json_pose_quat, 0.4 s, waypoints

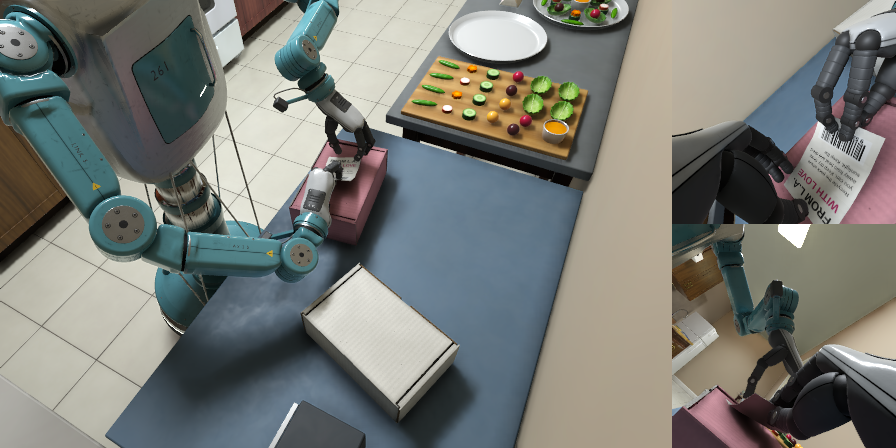R 483 -36 109, -1 85 -53, -1 53 85, 0, tips 15 40 124, 22 49 125, 4 54 124. L 484 54 105, 3 -1 -100, -100 6 -3, 32, tips 15 -24 124, 21 -70 125, 4 -71 125. Base. Camera 763 -639 790, -26 57 -78, 93 36 -5
{"right": {"position": [0.483, -0.036, 0.109], "rotation": [0.001, 0.005, -0.874, -0.486], "gripper": 0.000, "thumb": [0.015, 0.040, 0.124], "index": [0.022, 0.049, 0.125], "middle": [0.004, 0.054, 0.124]}, "left": {"position": [0.484, 0.054, 0.105], "rotation": [0.004, -0.686, 0.728, -0.014], "gripper": 0.032, "thumb": [0.015, -0.024, 0.124], "index": [0.021, -0.070, 0.125], "middle": [0.004, -0.071, 0.125]}, "base": [0.000, 0.000, 0.000]}

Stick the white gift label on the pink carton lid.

{"right": {"position": [0.483, -0.037, 0.109], "rotation": [0.001, 0.005, -0.874, -0.485], "thumb": [0.017, 0.051, 0.120], "index": [0.021, 0.043, 0.122], "middle": [0.004, 0.052, 0.124]}, "left": {"position": [0.484, 0.041, 0.085], "rotation": [0.009, -0.686, 0.728, -0.012], "thumb": [0.015, -0.023, 0.124], "middle": [0.005, -0.070, 0.125]}}
